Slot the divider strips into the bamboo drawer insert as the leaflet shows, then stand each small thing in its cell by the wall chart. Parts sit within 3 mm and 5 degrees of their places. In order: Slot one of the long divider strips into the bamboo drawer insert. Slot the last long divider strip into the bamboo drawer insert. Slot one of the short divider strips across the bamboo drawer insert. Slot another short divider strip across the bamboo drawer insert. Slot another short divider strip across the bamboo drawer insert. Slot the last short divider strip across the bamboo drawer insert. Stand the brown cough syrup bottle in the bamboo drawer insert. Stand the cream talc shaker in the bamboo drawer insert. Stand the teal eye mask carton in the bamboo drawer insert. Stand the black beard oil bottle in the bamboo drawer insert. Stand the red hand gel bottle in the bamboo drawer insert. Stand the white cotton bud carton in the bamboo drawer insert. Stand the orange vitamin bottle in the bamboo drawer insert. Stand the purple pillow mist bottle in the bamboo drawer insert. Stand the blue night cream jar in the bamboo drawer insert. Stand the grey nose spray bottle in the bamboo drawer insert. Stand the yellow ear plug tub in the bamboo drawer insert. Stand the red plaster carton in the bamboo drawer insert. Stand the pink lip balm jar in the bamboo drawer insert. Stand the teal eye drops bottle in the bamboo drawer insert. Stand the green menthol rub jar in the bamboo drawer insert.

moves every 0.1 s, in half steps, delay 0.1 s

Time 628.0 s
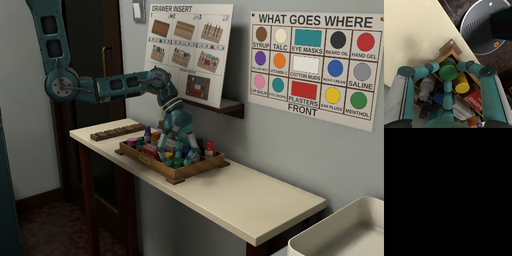C518 R485612531498600500414499550046t500468652i527515651m474515652e408553521

R500468470502500496500t500498500
R498472447506500494500i502501500
R496476426507500490500m499501500
R498474413508500489500i501501500
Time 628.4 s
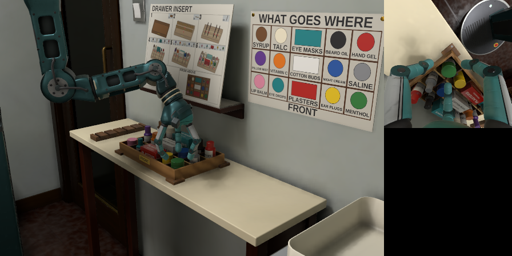C518 R485605525501600502414500550063t500459653i534520652m466520652e405553520

R498470413508500489500
R499472429507500490500
R499482450505500491500
R500490475
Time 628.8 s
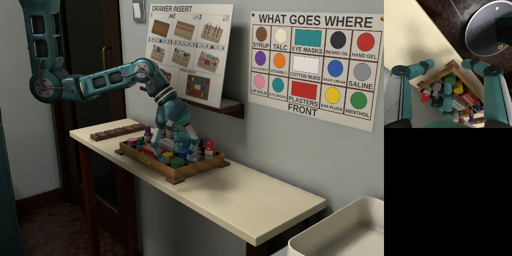C518 R485600508509599508414503550064t500459653i535520652m465520652e400553520

hold
R500500500
hold
hold
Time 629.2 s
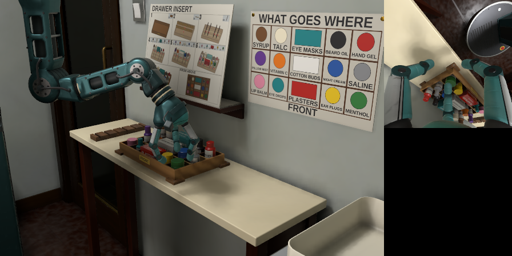C518 R485598505511599509414505550064t500459653i535520652m465520652e399553520

hold
hold
hold
hold
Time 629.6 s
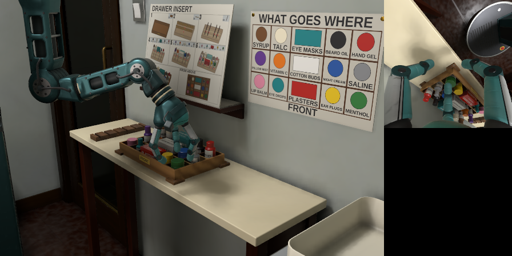C518 R485598505511599509414505550064t500459653i535520652m465520652e399553520

hold
hold
hold
hold
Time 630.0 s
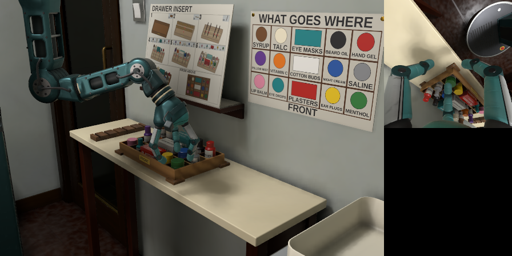C518 R485598505511599509414505550064t500459653i535520652m465520652e399553520

done
